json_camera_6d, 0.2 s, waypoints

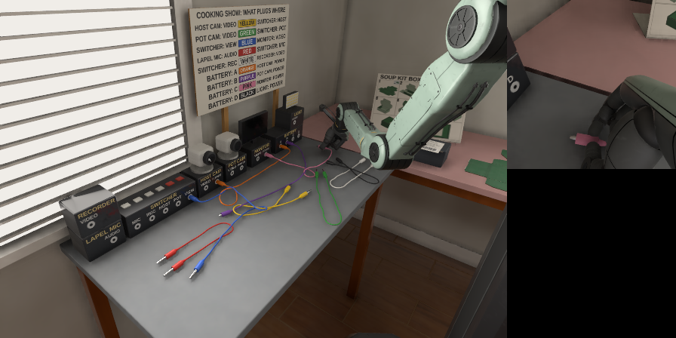R 308 -89 1434, -47 70 54, 61 -18 77, 0, tips 19 41 129, 24 67 131, 8 55 75, -14 52 67. Base. Camera 635, 1 -88 -48
{"arm": {"position": [0.308, -0.089, 1.434], "rotation": [-0.639, -0.689, 0.341, 0.609, -0.183, 0.772], "gripper": 0.000, "thumb": [0.019, 0.041, 0.129], "index": [0.024, 0.067, 0.131], "middle": [0.008, 0.055, 0.075], "ring": [-0.014, 0.052, 0.067]}, "base": [0.000, 0.000, 0.000]}

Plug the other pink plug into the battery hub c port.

{"arm": {"position": [0.308, -0.089, 1.434], "rotation": [-0.640, -0.689, 0.340, 0.608, -0.183, 0.772], "gripper": 0.000, "thumb": [0.020, 0.053, 0.124], "index": [0.027, 0.055, 0.124], "middle": [0.008, 0.054, 0.074], "ring": [-0.014, 0.052, 0.067]}, "base": [0.005, 0.000, 0.000]}
